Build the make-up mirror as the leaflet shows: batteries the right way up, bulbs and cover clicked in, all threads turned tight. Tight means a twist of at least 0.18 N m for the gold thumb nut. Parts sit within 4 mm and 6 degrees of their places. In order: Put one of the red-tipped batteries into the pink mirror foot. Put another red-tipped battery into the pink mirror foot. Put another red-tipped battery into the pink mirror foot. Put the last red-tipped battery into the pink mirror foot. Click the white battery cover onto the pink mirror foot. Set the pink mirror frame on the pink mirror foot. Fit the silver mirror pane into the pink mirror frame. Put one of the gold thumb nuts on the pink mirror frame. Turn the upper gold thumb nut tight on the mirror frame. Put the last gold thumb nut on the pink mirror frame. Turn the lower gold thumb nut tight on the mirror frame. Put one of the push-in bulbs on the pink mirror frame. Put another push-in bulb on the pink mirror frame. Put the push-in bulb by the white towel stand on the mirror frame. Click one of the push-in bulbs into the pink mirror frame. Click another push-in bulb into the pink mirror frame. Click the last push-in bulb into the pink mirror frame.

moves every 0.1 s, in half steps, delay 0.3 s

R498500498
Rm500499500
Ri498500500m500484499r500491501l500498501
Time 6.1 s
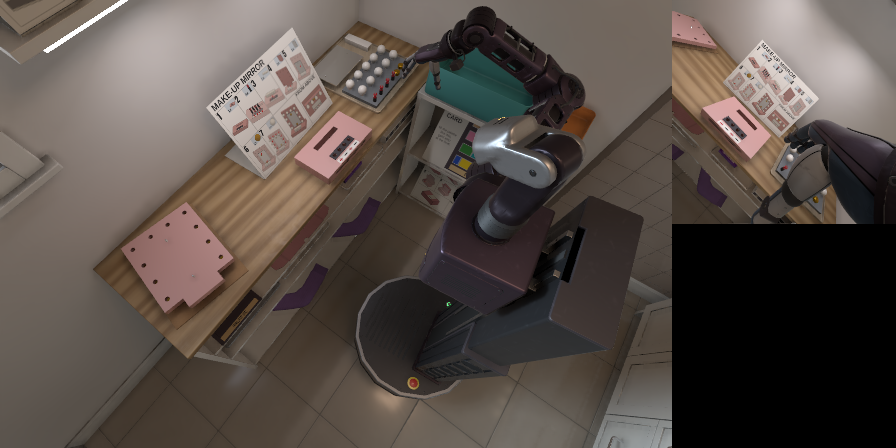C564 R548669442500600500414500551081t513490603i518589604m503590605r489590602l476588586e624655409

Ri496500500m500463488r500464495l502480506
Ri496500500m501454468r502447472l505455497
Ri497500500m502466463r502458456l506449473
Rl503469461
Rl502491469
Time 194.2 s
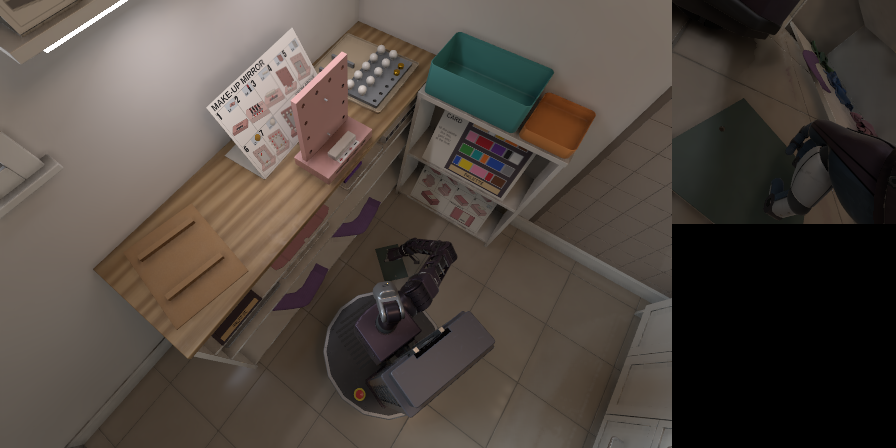C564 R556941409497599513403500477021t514516590i514562591m505537562r492534555l482533550e598842380

B500549449
B501553445
B501551448
B500543456
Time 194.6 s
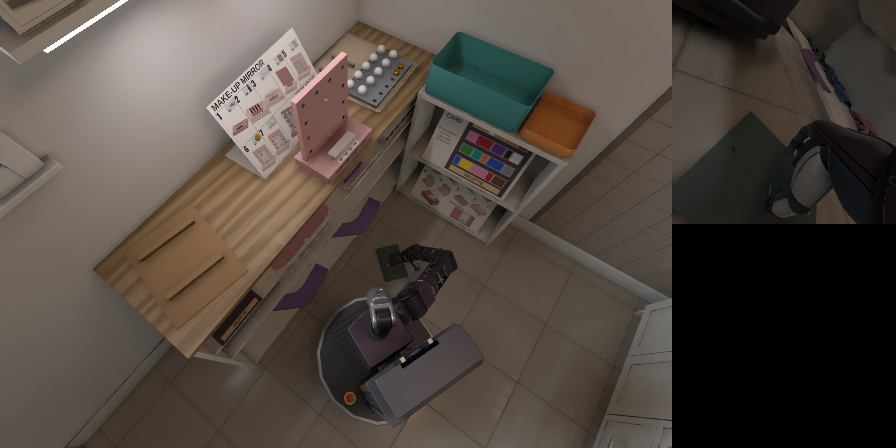C564 R557941397499599514401500487021t514516590i514562591m505537562r492534555l482533550e595842364

B499529469
B500513485
hold
hold
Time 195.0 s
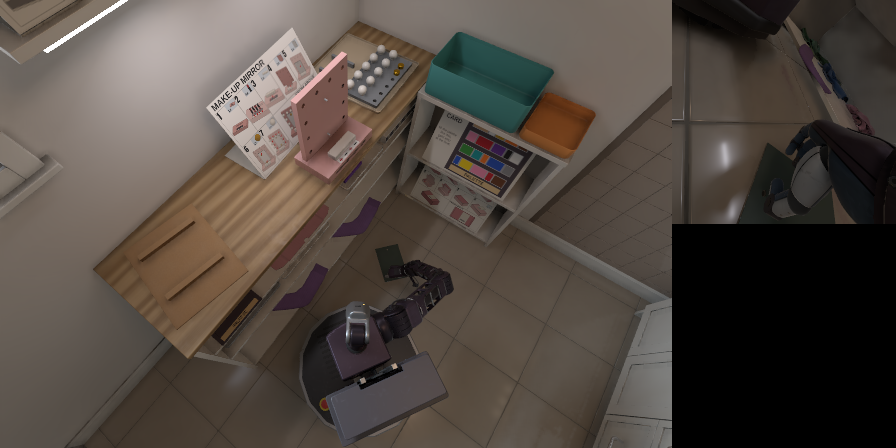C564 R555941383501599514400501500021t514516590i514562591m505537562r492534555l482533550e589842345

hold
hold
hold
R502498502500512502500t501505500i501496500
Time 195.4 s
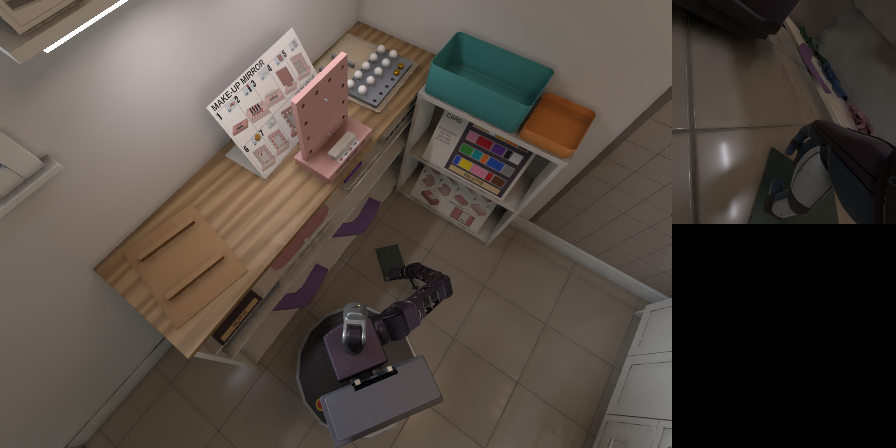C564 R555941383500599514400500501021t514516590i514562591m505537562r492534555l482533550e589842345

R504498502500526504500i501495500
R506500502500534506500
R504500504502536506500t500502500i500496500
R506498504502536506500
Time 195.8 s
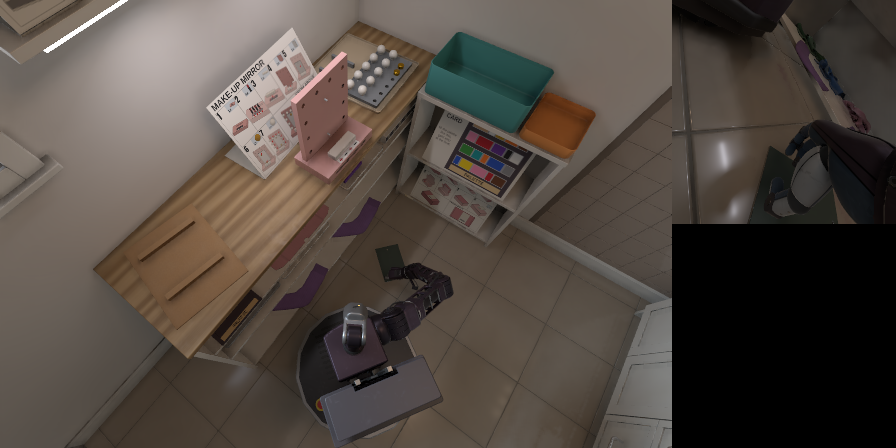C564 R556941383500599513401499510016t514520591i514559591m505537562r492534555l482533550e590842343

R506498502500536506500t500502500
R506498502500536506500t500503499i501495499m500500499
R506500504500536506500t500501500i500500501m500499500
R506500504502536506500t500504498i500496498m500500499r500500499l501500499
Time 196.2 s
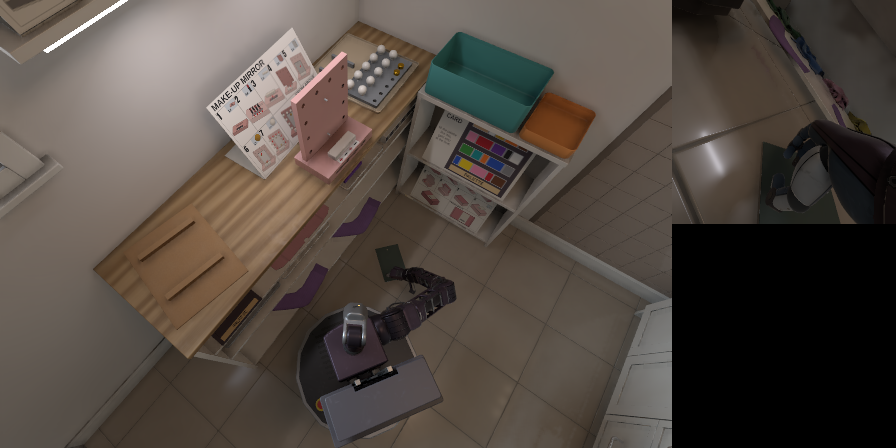C564 R557941384499599513407495536012t514522591i514556591m505537562r492534555l482533550e593843339

R504498504502536506500t500499500i499502500m500500501r500500501l501500500
R506498502500538506500
R506500504500536506500t500498501r500500501
R506500504502536506500i500501501
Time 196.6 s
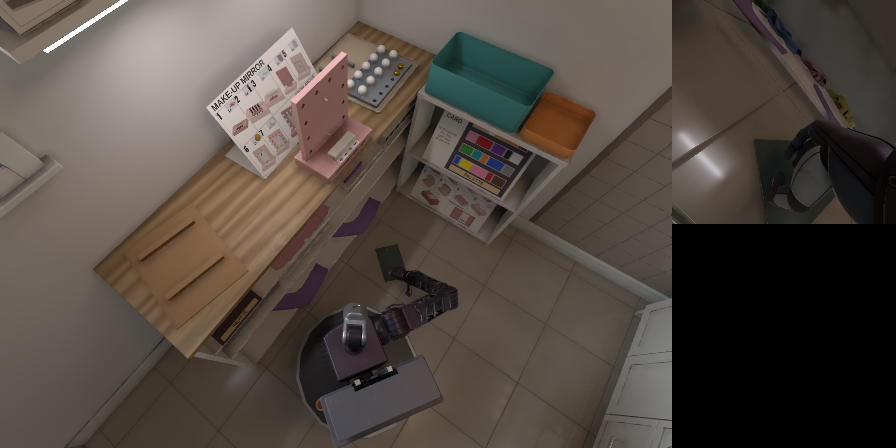C564 R558941385498599514420491560007t514525589i515553590m505537562r492534555l482533550e595845332

R506500504502536506500
R506500502500536506500
R506500502500538506500
R506498502502536506500
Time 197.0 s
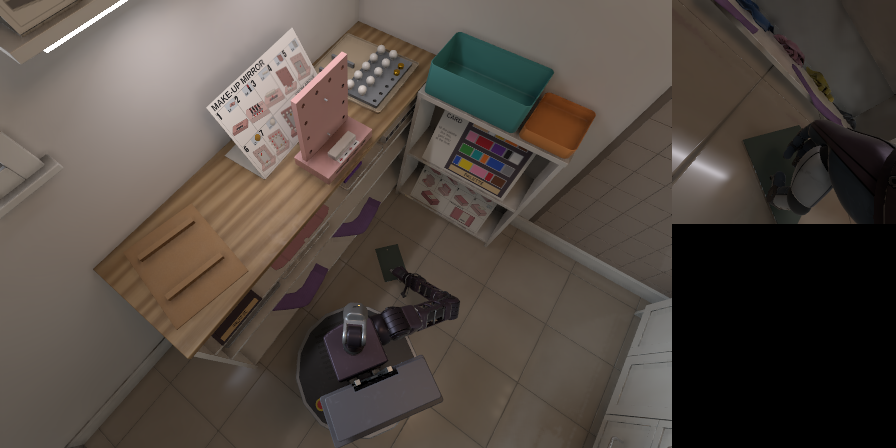C564 R559941386497599514442487580010t514523590i515556592m505537563r492534556l483533550e595850323

R506500504502536506500
R504510504500534504500
R504522502500530504500
R504528500502518502500
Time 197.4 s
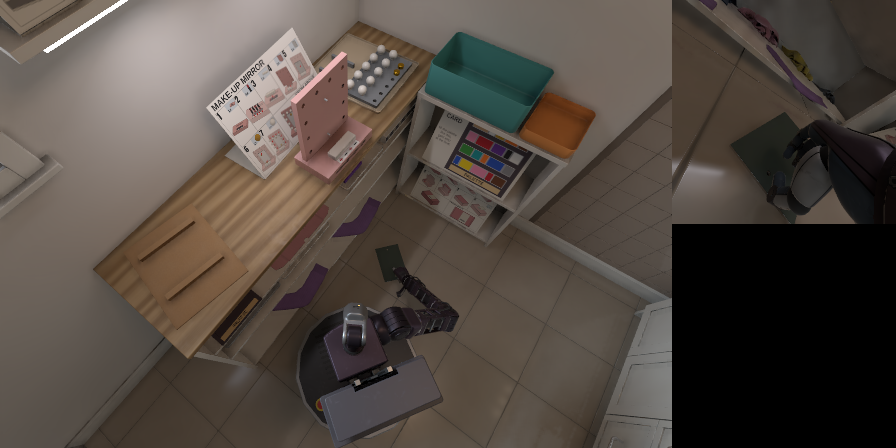C564 R561941386496599515464485592010t514523590i515556592m505537563r492534556l483533550e592857313

R500528500502508500500
R498518502
hold
R500500500
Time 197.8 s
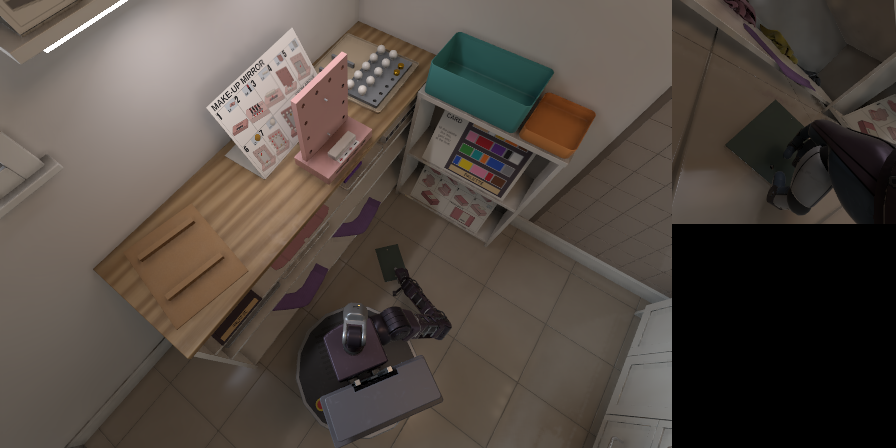C564 R561946387496599515478484596010t514523590i515556592m505537563r492534556l483533550e585864309

hold
R500500498
R500508496502500500500
R500514494504500500500
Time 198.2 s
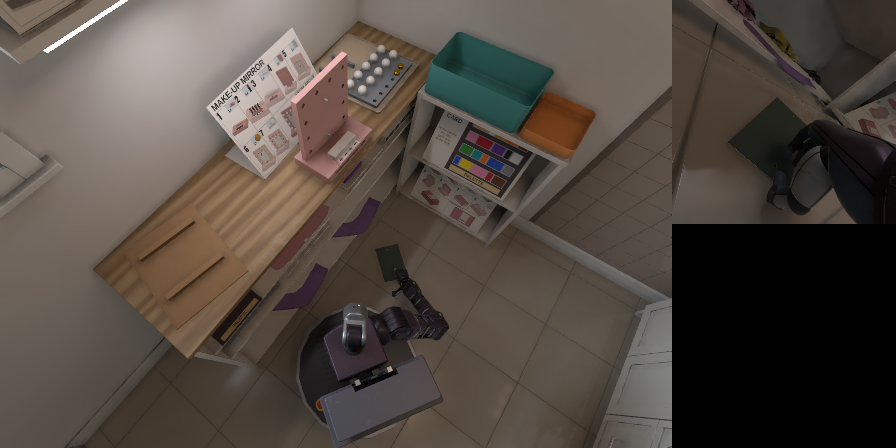C564 R561947387497599516478484596010t514523590i515556592m505537563r492534556l483533550e585865309

R500514494504500500500
R502512494
R500510498
R500508500
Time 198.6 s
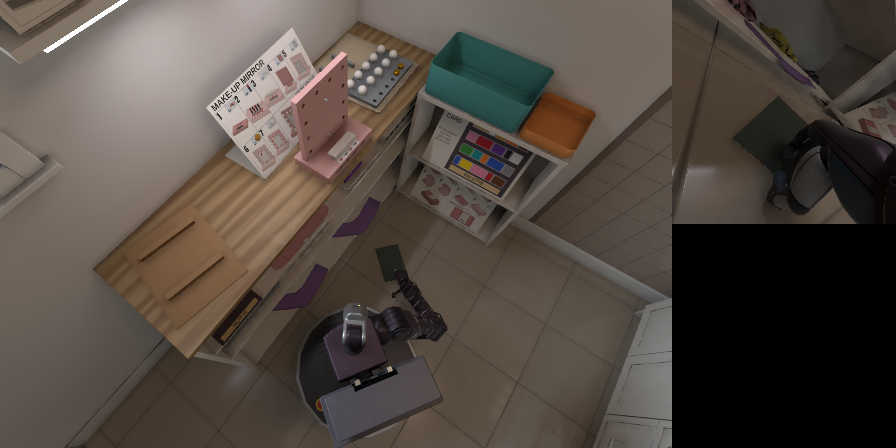C564 R561949386496598518478482596010t514523590i515556592m505537563r492534556l483533550e582867308

hold
R500502500
hold
hold
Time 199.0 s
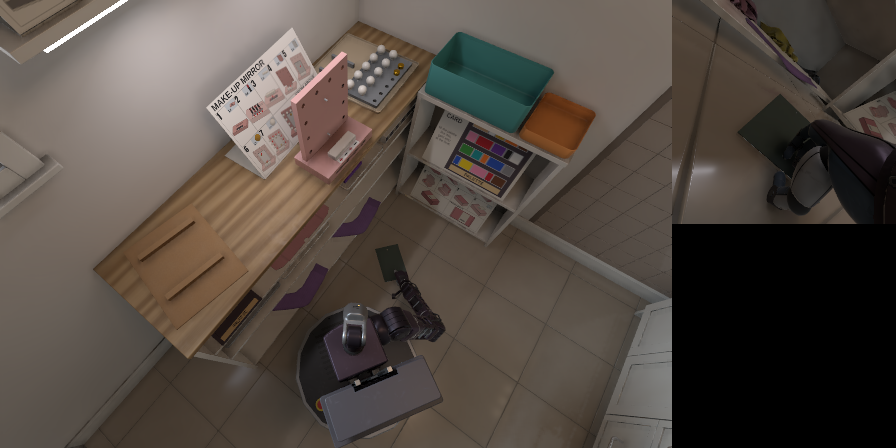C564 R561951386496598518478482596010t514523590i515556592m505537563r492534556l483533550e581867308

Rt500504501i500495500
hold
Ri500499500
Rt500503500
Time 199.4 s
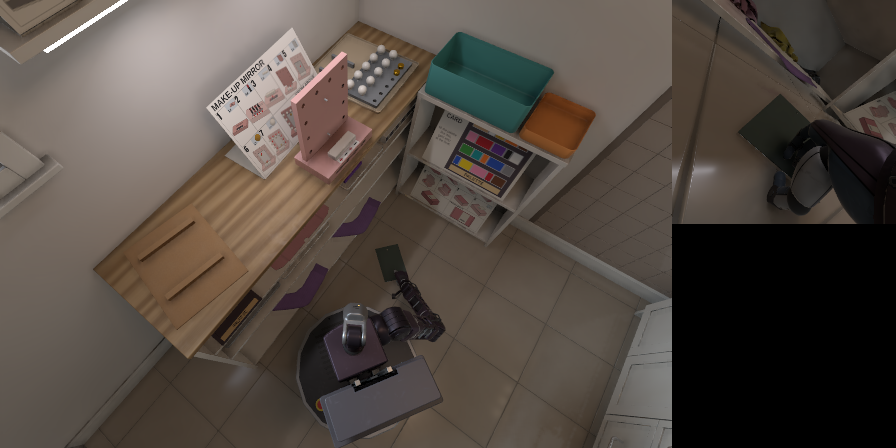C564 R561951386496598518478482596009t514524590i515555592m505537563r492534556l483533550e581867308

hold
Rt500497500i500499500
Rt501499499i501496499m500500499r500500499
Rt501502498i501494497m500500497r500500497l500500498
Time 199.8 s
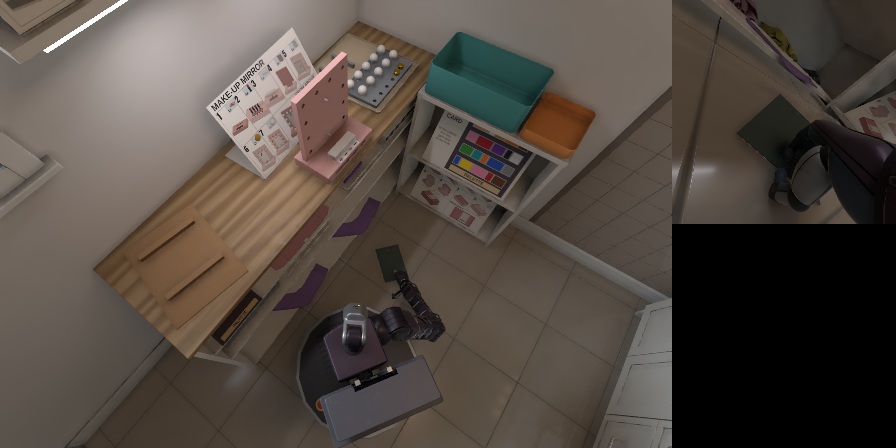C564 R561951386496598518478482596005t514528591i515553592m505537563r492534556l483533550e581867308

Rt501505498i501493497
Rm500500497r500500497l500500498
Rt500506498m500500497l501500498
Ri501493497r500500498
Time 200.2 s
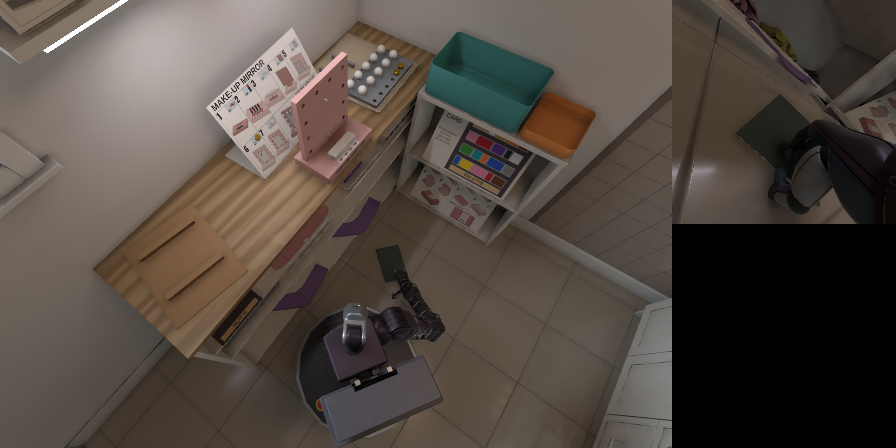C564 R561951386496598518478482596005t515526590i515552591m506537560r492534554l482533548e581868308

Rm500500497r500500498l500500498
Rr500500498l500500498
hold
Rm500500498r500500498l500501498
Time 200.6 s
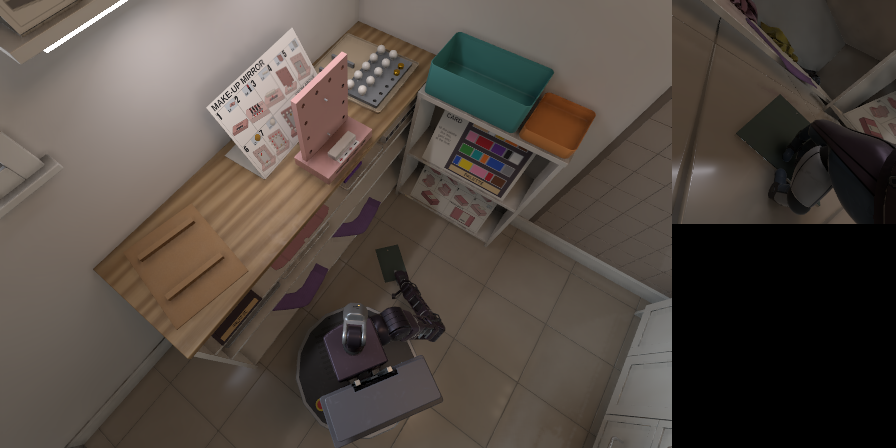C564 R561951386496598518478482596005t515526590i515551591m506537557r492533551l483533546e581868308

hold
hold
Rm500501498r500501499l500501499
hold
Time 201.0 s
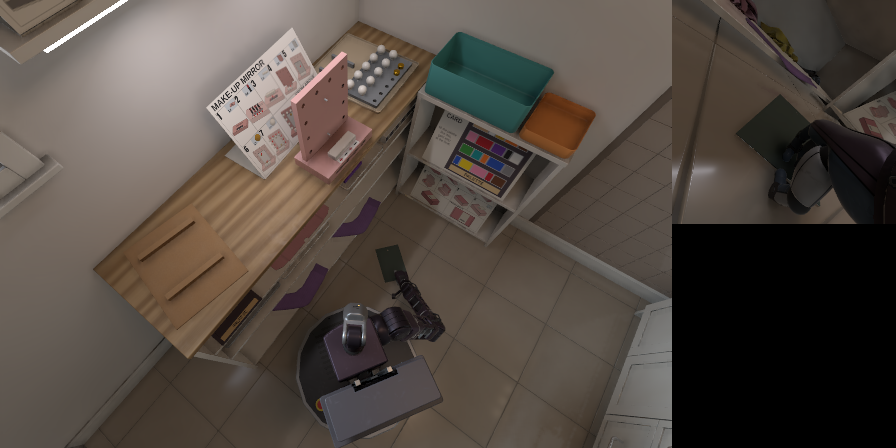C564 R561951386496598518478482596005t515526590i515551592m506537554r492533549l482534544e581868308

hold
hold
R500498500r499501499
R500492500
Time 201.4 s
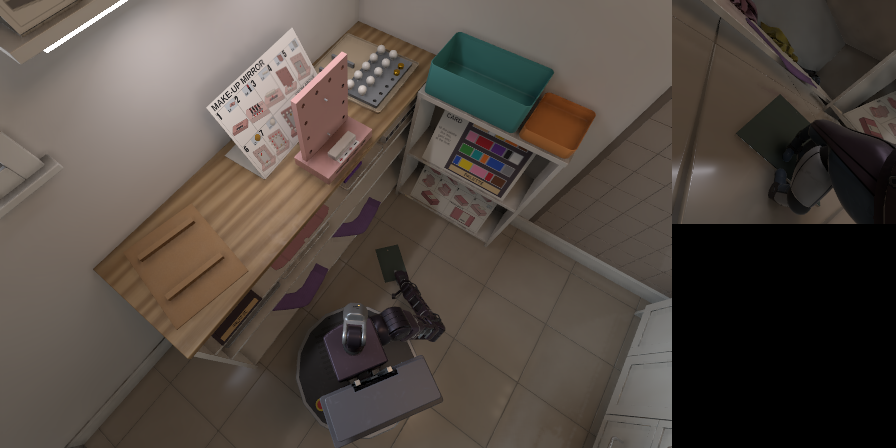C564 R561951386496598518478482596006t515526590i515551592m506538553r492534548l482535543e581868308

R500488500
R500488500
R500488500
R500488500
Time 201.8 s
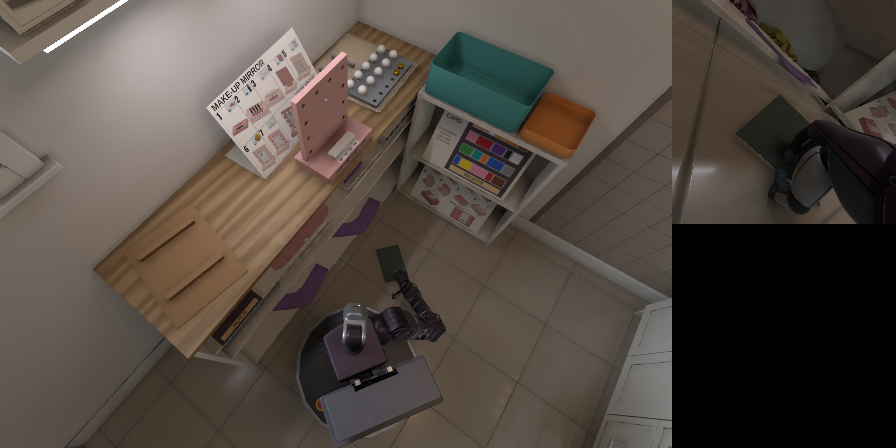C564 R561950386496598518478482596006t514526590i515551592m506538552r491535547l482535543e582867308

hold
hold
hold
R500486502494500500500
